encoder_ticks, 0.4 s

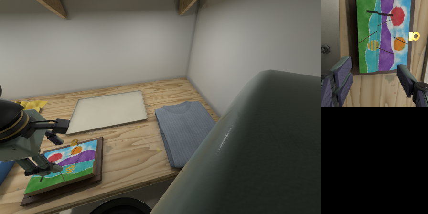R joints -80 107 50 132 59 102 58, 527 38 172, 17 2 -99, 86 -50 13, 69. Torso joints 554. Base. Camera 212 -61 489, 49 -53 -69, -73 -68 0
1141,3260,2618,3552,2720,3209,2705,69,554,0,0,2048

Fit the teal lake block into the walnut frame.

done
